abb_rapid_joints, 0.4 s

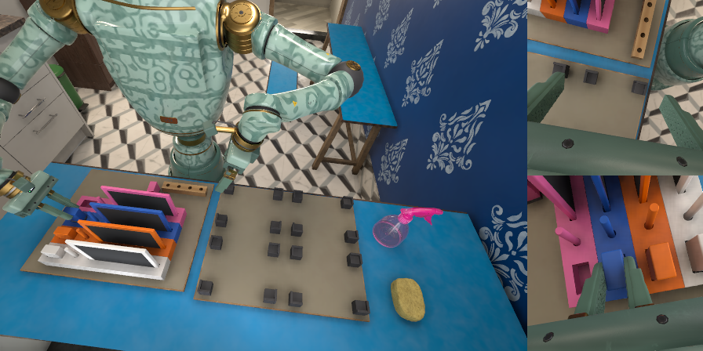R joints 49 43 -54 87 112 -84 -37, 490 -184 88, 0 56 -83, 100 0 0, 21. L joints 65 71 -60 122 126 -93 -14, 385 246 231, 0 -41 -91, -100 -1 0, 110. Torso joints 367. Base. Camera 775 354 724, -62 -1 -79, -10 99 7
T_ROB_R: MoveAbsJ [49.3,43.1,-53.8,86.8,112.0,-84.4,-37.5], vmax, fine, tool0;
T_ROB_R: g_MoveTo 21.1;
T_ROB_L: MoveAbsJ [64.9,70.7,-59.7,122.2,126.1,-92.6,-14.4], vmax, fine, tool0;
T_ROB_L: g_MoveTo 110.0;
Set_torso [366.9];
Set_base [0.0,0.0,0.0];

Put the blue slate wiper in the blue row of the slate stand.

T_ROB_R: MoveAbsJ [47.8,41.8,-53.7,84.2,110.6,-82.9,-40.2], vmax, fine, tool0;
T_ROB_R: g_MoveTo 17.0;
Set_base [0.0,0.1,0.0];
